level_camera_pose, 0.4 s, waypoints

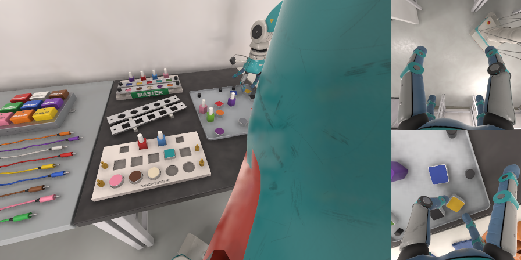R 235 340 610, -1 100 0, 84 1 54, 39, tips 0 -26 123, 95 0 110, 0 26 123, -96 0 108. L -458 -150 -327, 0 100 0, 50 0 87, 126, tips 0 73 123, 73 0 123, 0 -73 123, -73 0 123. Base. Head -60 45. Camera 376, 0 71 71, 100 0 0
R559585403499600500584501554039t500500500i500500500m500500500r500500500 L386462168500600500550500587126t500500500i500500500m500500500r500500500 B500500500 E500500

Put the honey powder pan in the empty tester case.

R559589403499600500584501554040i501500499
